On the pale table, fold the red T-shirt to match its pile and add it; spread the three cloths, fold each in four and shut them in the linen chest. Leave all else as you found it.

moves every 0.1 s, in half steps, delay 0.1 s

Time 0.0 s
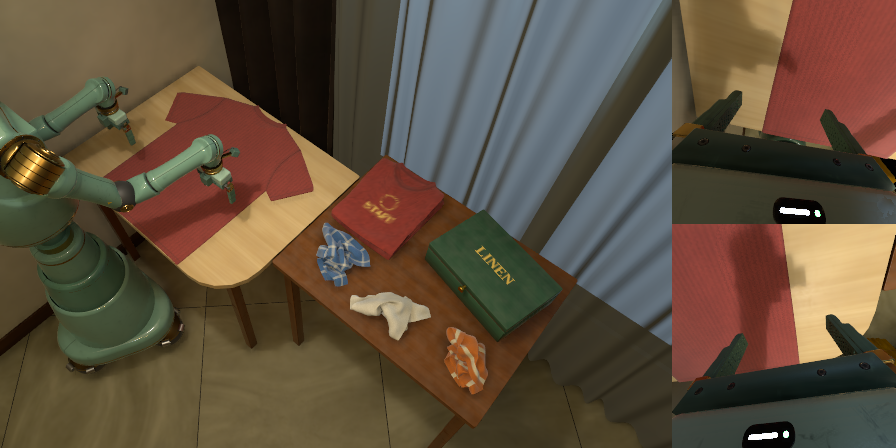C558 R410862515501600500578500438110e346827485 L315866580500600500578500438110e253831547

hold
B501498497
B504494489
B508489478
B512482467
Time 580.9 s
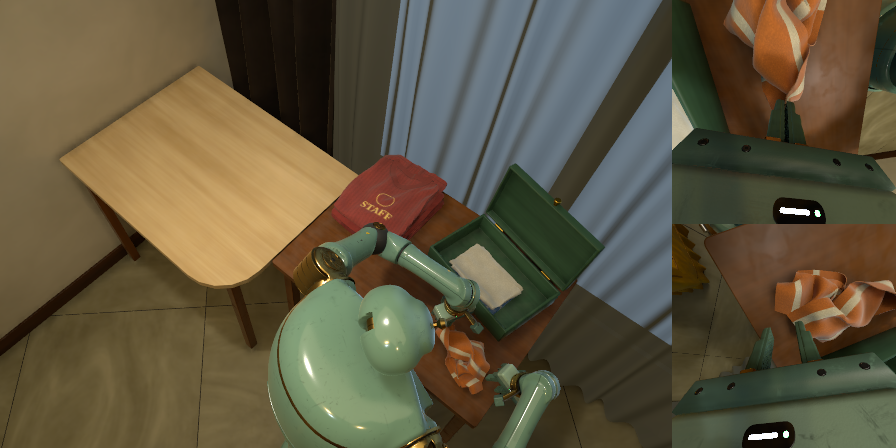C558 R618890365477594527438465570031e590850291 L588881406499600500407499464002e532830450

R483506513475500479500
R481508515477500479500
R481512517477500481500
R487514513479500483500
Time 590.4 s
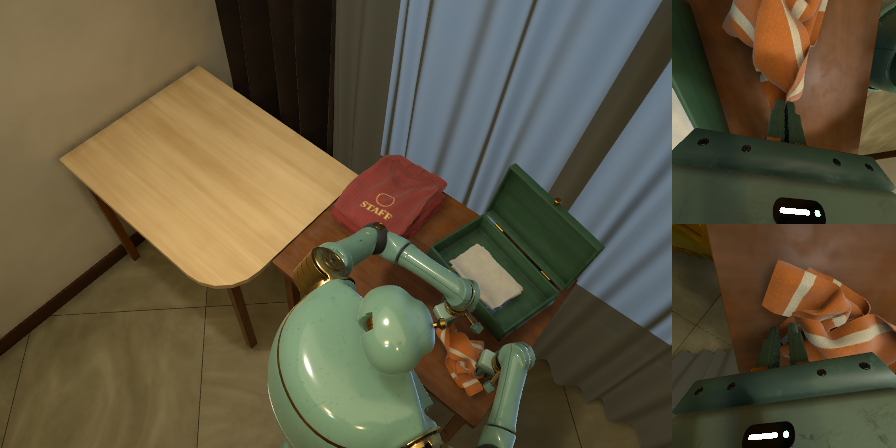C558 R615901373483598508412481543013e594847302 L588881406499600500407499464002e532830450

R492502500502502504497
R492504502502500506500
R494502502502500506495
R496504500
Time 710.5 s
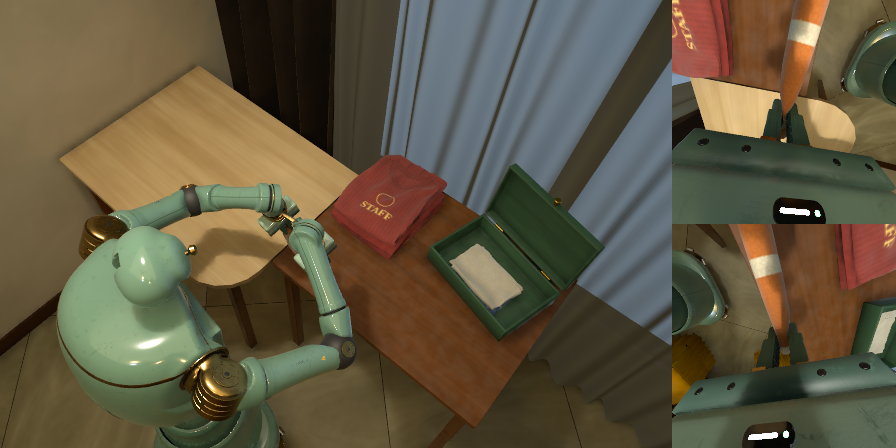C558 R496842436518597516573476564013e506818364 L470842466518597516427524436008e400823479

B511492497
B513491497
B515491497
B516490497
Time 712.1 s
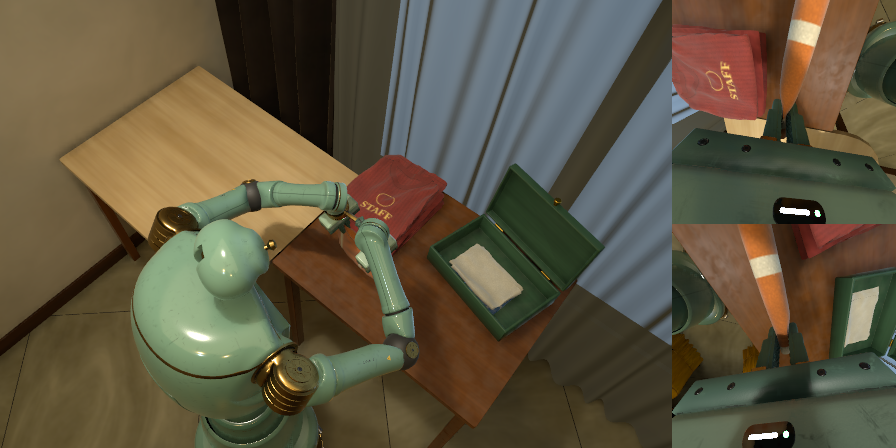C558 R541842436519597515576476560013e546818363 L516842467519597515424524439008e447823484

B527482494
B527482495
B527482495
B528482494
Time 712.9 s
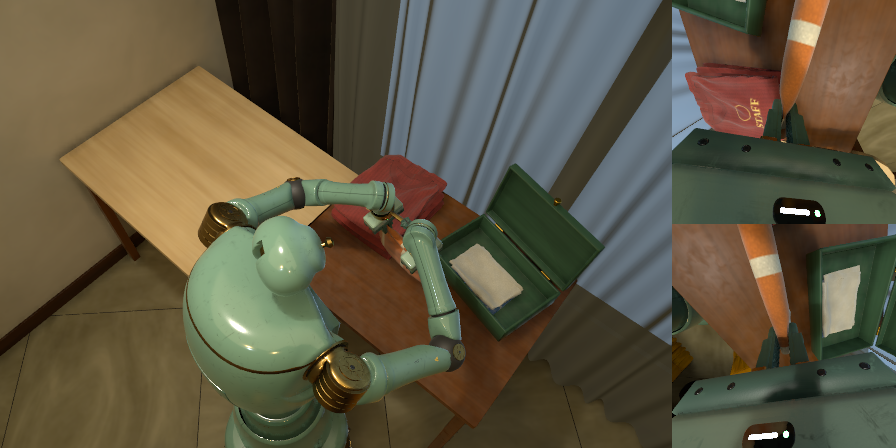C558 R571842434520597514578476558013e574818362 L547842466519597514422524442008e479823486

B526482494
B527482495
B526483495
B525484495
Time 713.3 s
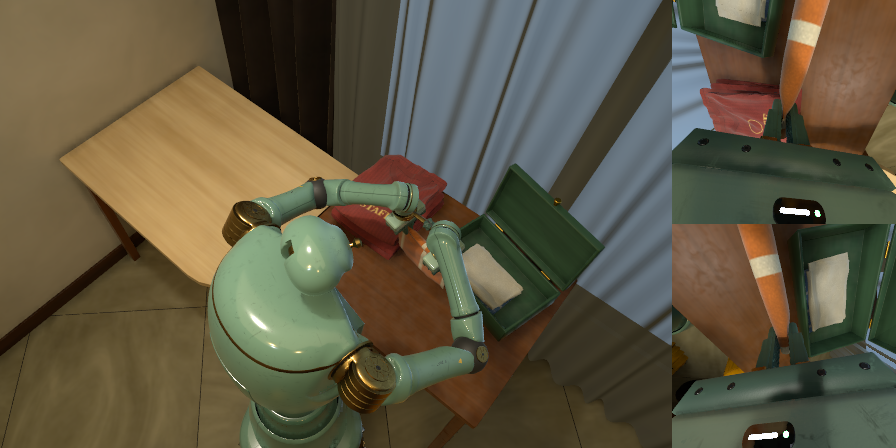C558 R586842433520597514579476557013e588818361 L563842466519597514421524443008e494823486

B525484495
B524484495
B523485495
B522486495
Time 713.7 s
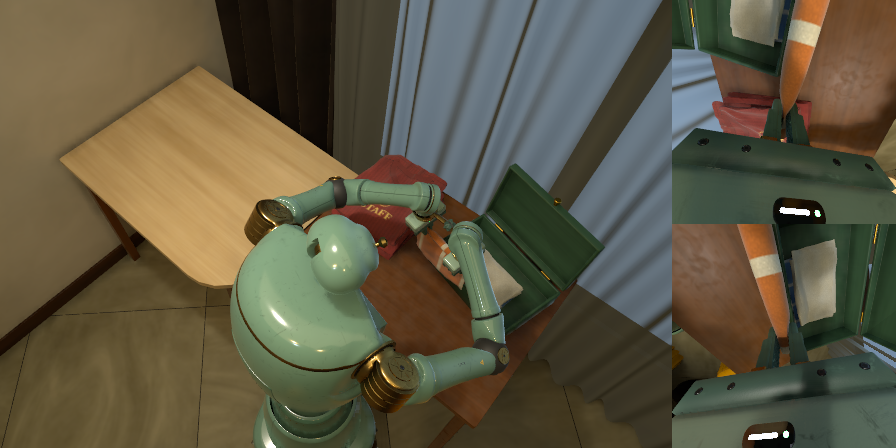C558 R598842432520597514580476555013e597818360 L575842465520597514420524444008e505823486

B521486496
B519487496
B519488496
B518489497
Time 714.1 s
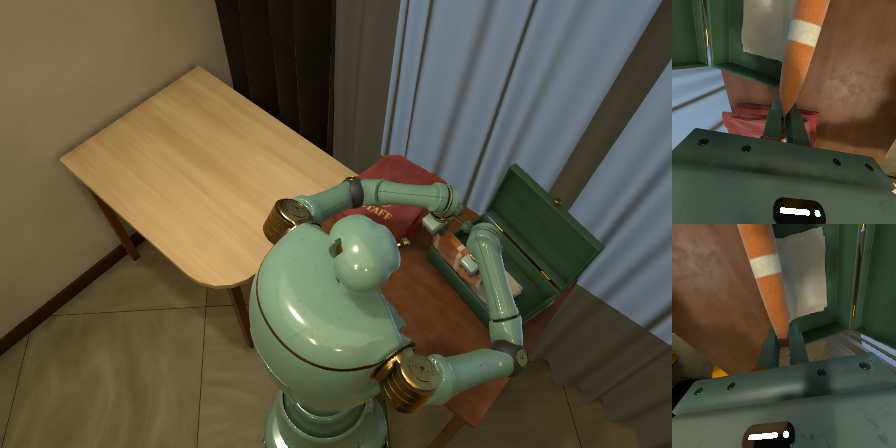C558 R609842431520597514580476554013e608818359 L586842464520597513420524445008e518823486

B516489497
B515490497
B513491497
B512492497
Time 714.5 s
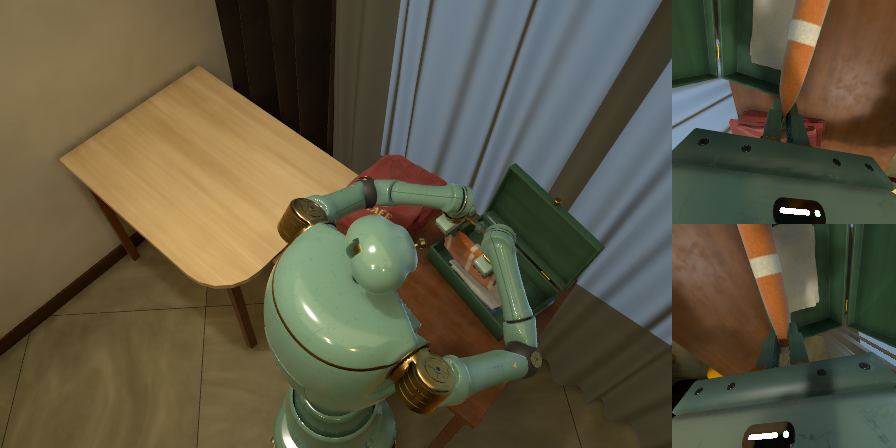C558 R618842430520597513581476554013e616818358 L595842463520597513419524446008e527823486

B511493498
B509495499
B507496499
B506496498
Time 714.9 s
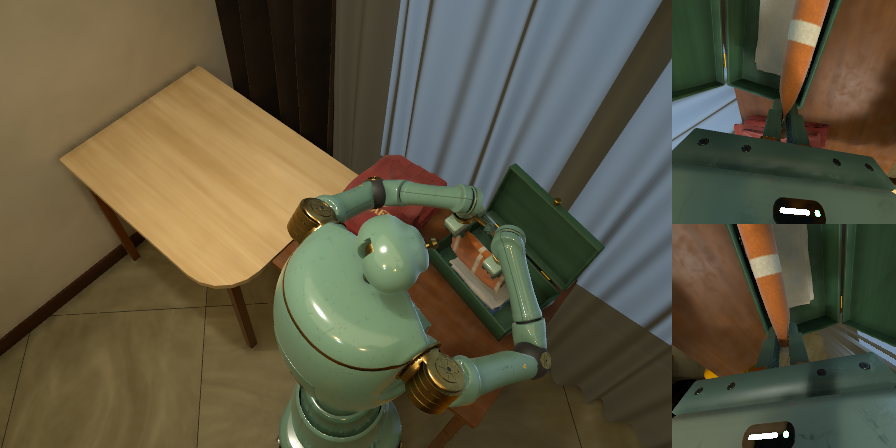C558 R623842430520597513581476553013e621818357 L601842463520597513419524447008e533823486

B504497499
B502498500
hold
hold
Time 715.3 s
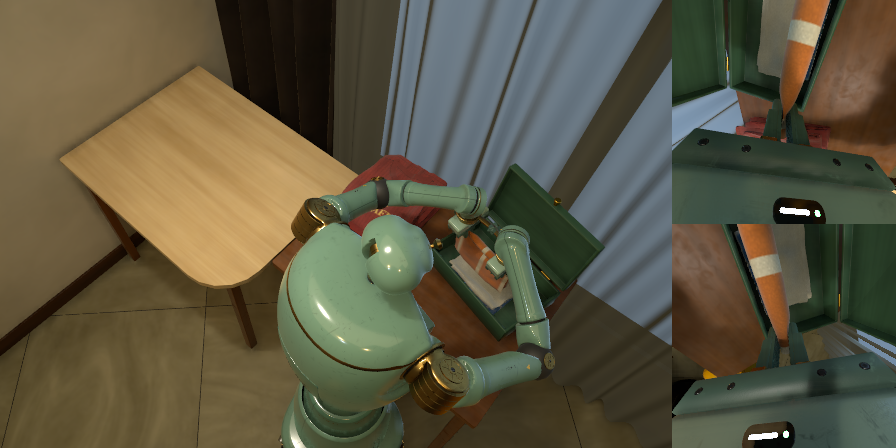C558 R625842429520597513581476553013e624818357 L603842463520597513419524447008e536823486

hold
hold
hold
hold
hold
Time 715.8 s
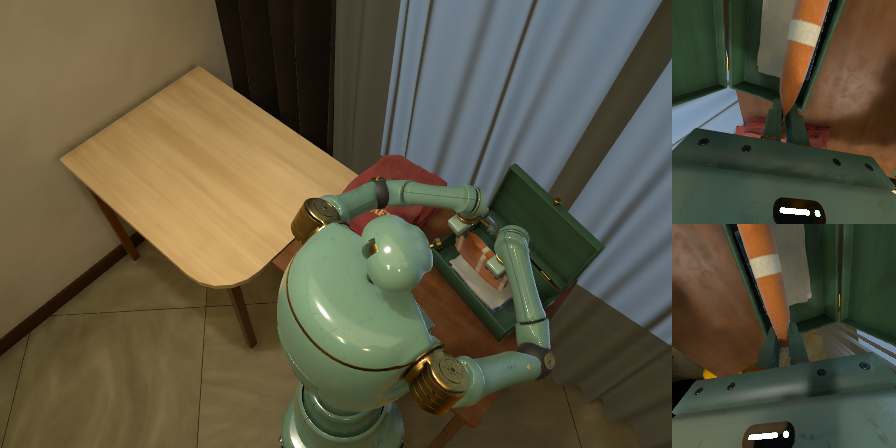C558 R625842429520597513581476553013e624818357 L603842463520597513419524447008e536823486

hold
R514502505e502496500 L514502505e506498496
R531506511e502496502 L531506511e516498489
R553512520e494506510 L553512518e523498479
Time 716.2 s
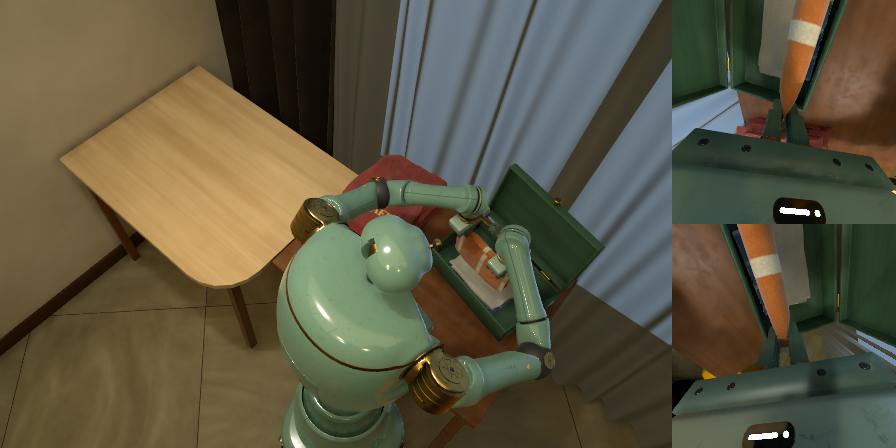C558 R628842430520597513581476553013e624818357 L606843464520597513419524447008e537823485

R567516525502500498500 L567516523502500498500e529492477
R567522527 L569518527502500496500e529490477
R561524527 L563520527502500494500e525496475
R555526529504500496500 L555522529
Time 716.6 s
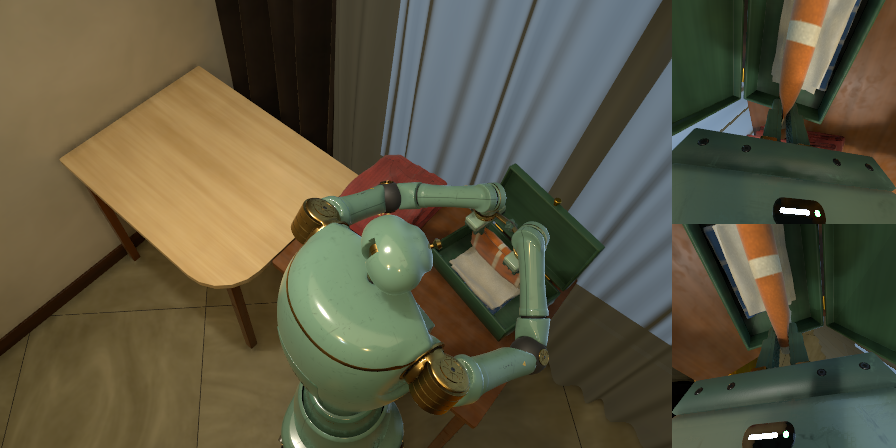C558 R641846435520597513581476553013e621820361 L619847469520597513419524447008e543821481

R549526530 L551524530
R547532530e483502529 L549530528502500496500e523498471
R545534530502500496500 L545532528504500496500
R537538526 L539536526
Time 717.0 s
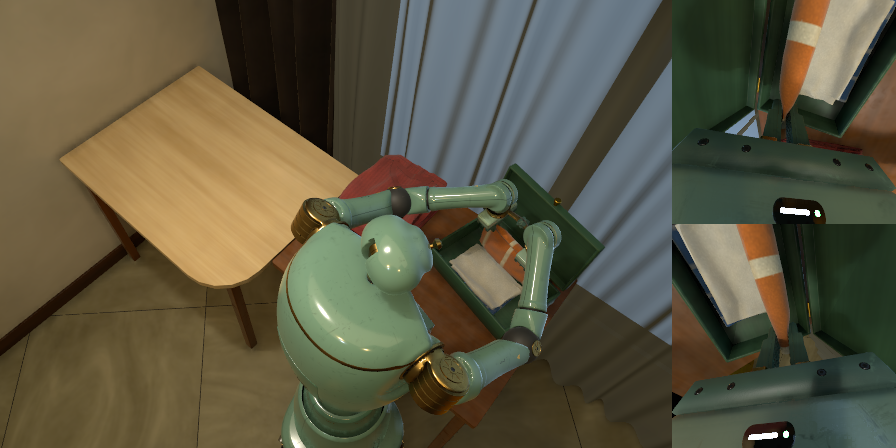C558 R652853442521597514581475553013e618820367 L630853475521597514419525447008e548820475

R531536523 L533534522
R523536517 L525532517
R517534511 L517532511
R510534508502500498500 L510532506
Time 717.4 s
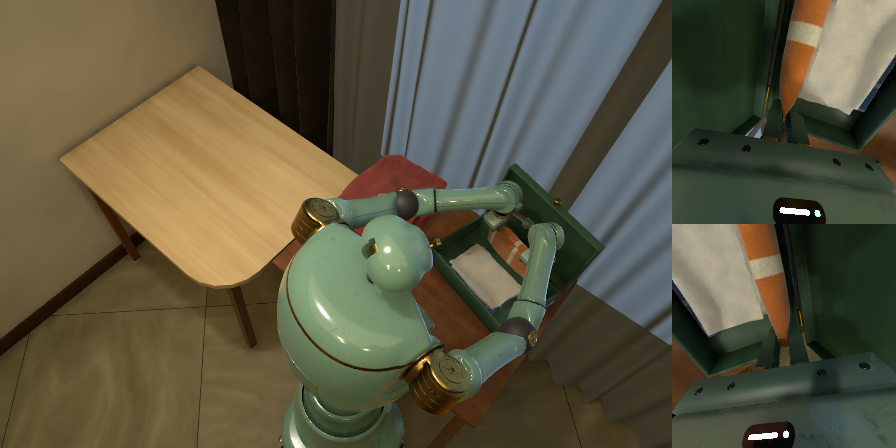C558 R658861446522596514581474553013e616818372 L636860480522596515419526447008e552817471

R506534506 L508530504
R504534504 L506530504
R504530504 L504530504
R502524502 L500524500500500498500
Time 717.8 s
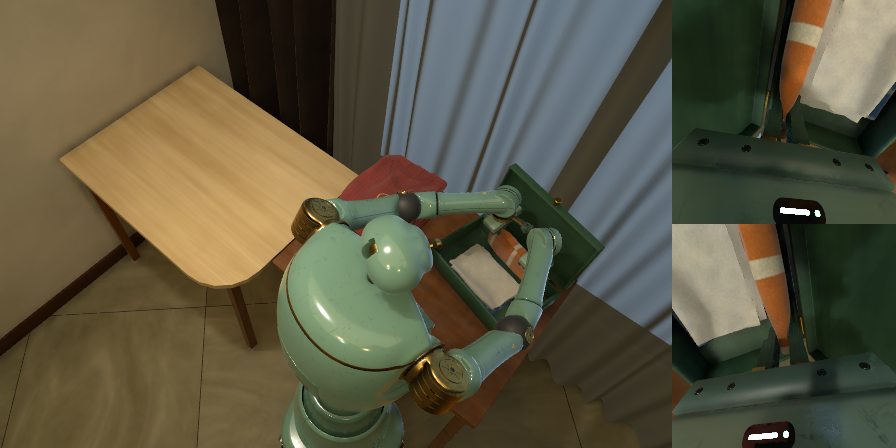C558 R660869447523596515581473553013e614819374 L638868481522596515420527447008e553817469

R500516500 L500514500
R498508500 L498506500
hold
hold
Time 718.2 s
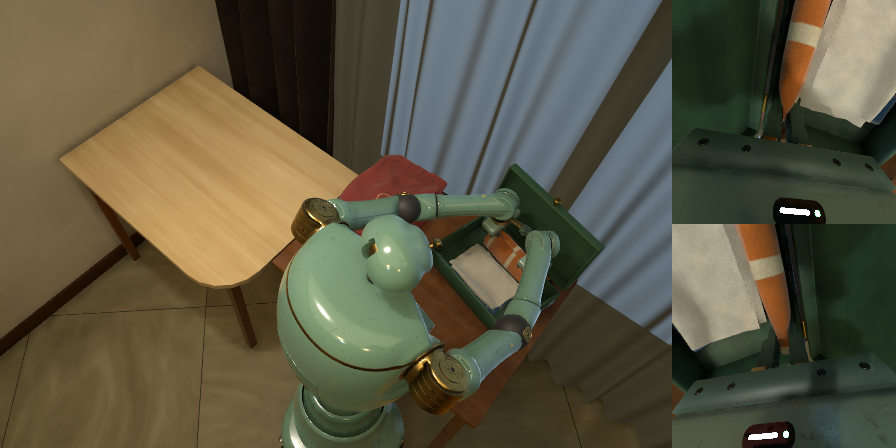C558 R660872447523596515581473553013e614819375 L638871481523596515420527447008e553818468

hold
hold
hold
R500496498
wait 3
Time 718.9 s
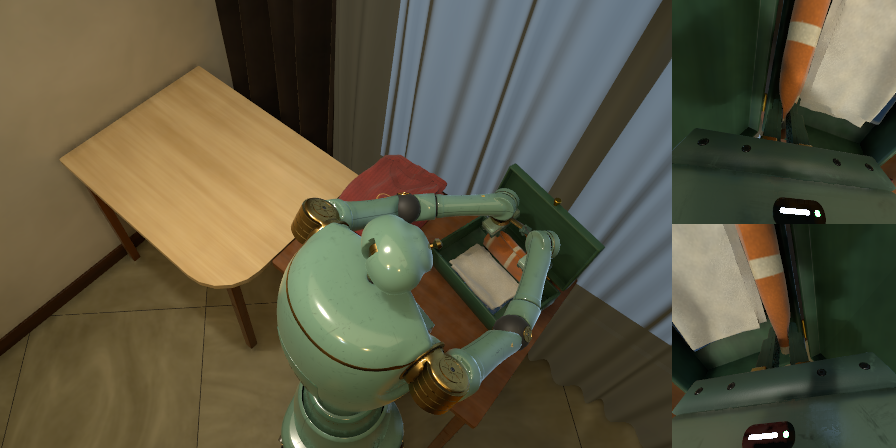C558 R660872447523596515581473553013e614819375 L638871481523596515420527447008e553818468

hold
R498502500 L500502498
R496506498 L498506498
R492506494 L492506494500502500500
R486504491 L486504493
R477500485 L477498487
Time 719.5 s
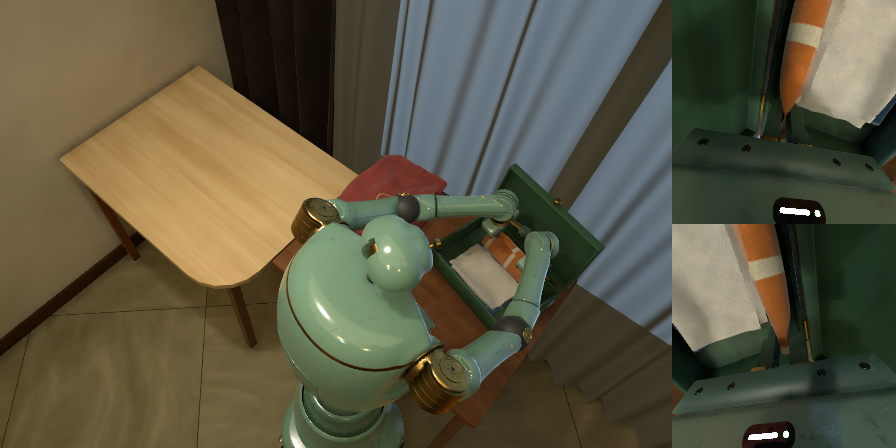C558 R659873447523596515580473553013e614822373 L637872480523596515419527448008e551820469

R471496479498500502500 L471496481498500502500
R467500478496498504500 L467498478498500504500
R467504478496500506500 L465504478496500506500
R467508478496500506500 L463510478496500508500
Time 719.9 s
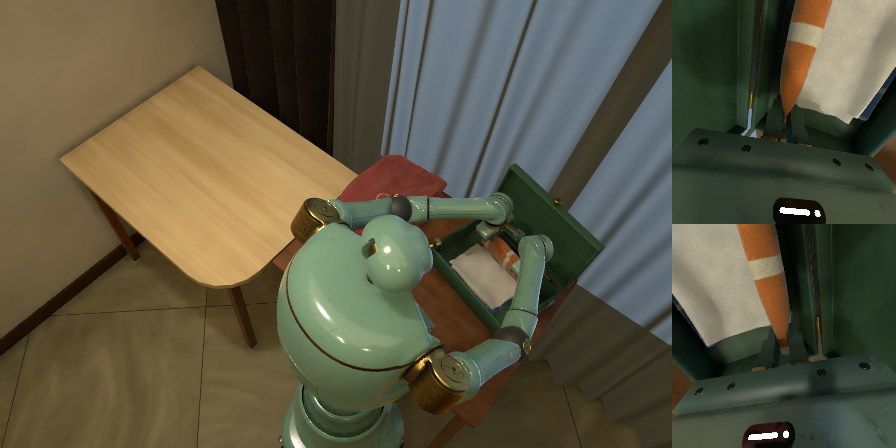C558 R654873443522597514581474553013e614826369 L632871477522596514419526448008e548824471

R467512478496500506500 L465514476496500508500
R467518478494500508500 L465520476494500508500
R465522478494500508500 L465522478494500508500
R467524480494500508500 L465526478494500508500
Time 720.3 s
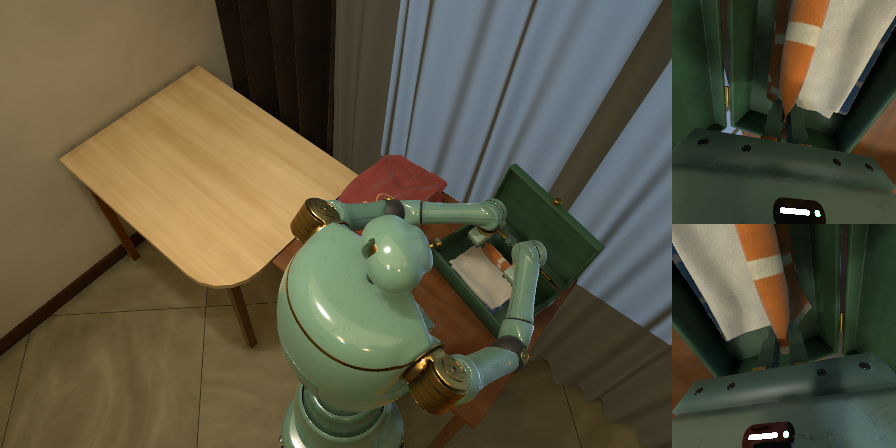C558 R647876438517598511582479554013e613830364 L624875472517598511418520447008e543830471

R469526479494500508500 L467530478494500508500
R471528481494500508500 L469532479494500508500
R473530481494500508500 L471534483494500508500
R479530485496500506500 L477530485496500506500
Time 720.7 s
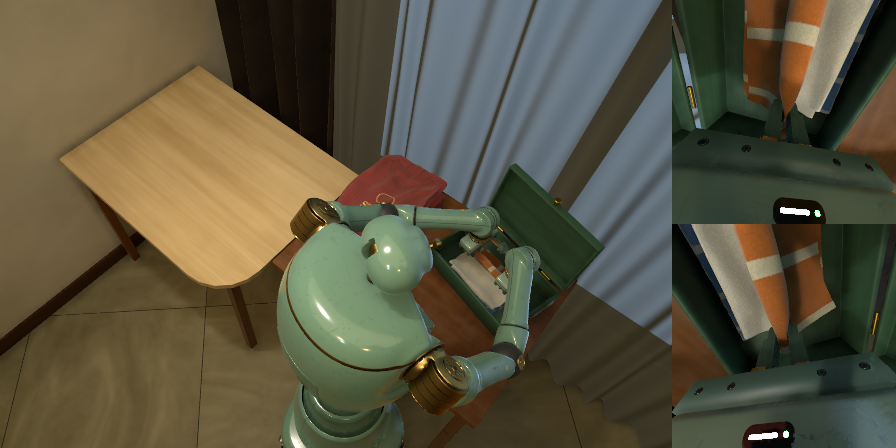C558 R639883434510599507583487555013e610835361 L617882467511599507417512446008e539835471

R483528489496500506500 L481528489496500506500
R488522493496500506500 L488524491496500506500
R490518494496500504500 L490522492496500504500
R494512496498500502500 L494514496498500504500
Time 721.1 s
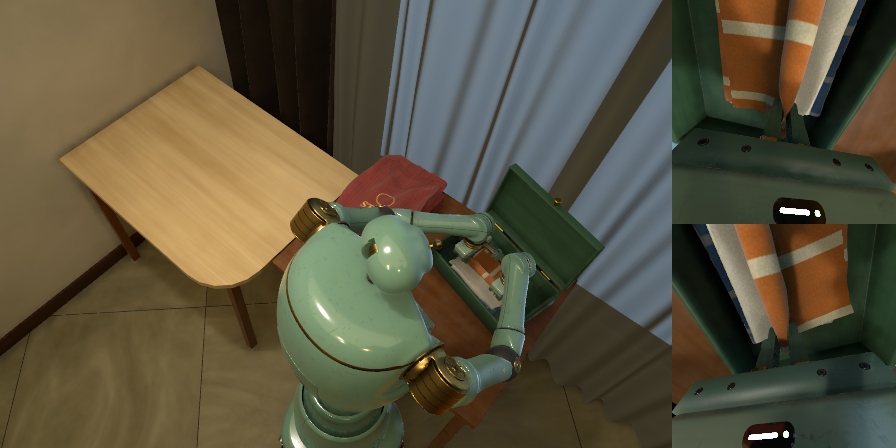C558 R636888432506600504583493555013e609837361 L613888464506600504416507446008e538837469

R498508496498500502500 L498508498
hold
L498500500
R498498500 L498498500
